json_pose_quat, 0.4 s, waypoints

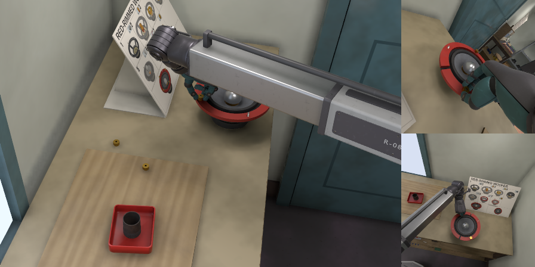R 750 -253 114, 0 -1 -100, -79 -62 1, 10, tips 15 35 121, 24 60 122, 6 60 123, -8 29 64, -17 31 56. Base. Camera 383 818 1059, 23 -68 -70, -92 -37 7
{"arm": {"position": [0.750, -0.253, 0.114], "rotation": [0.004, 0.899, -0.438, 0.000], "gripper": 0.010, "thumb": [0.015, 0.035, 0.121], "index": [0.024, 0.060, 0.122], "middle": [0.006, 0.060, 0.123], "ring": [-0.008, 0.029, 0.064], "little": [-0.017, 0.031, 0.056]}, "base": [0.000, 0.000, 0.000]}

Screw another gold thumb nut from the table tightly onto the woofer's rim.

{"arm": {"position": [0.749, -0.253, 0.114], "rotation": [0.003, 0.898, -0.440, -0.003], "gripper": 0.018, "thumb": [0.016, 0.030, 0.121], "index": [0.024, 0.065, 0.122], "middle": [0.006, 0.064, 0.123], "little": [-0.017, 0.031, 0.057]}}
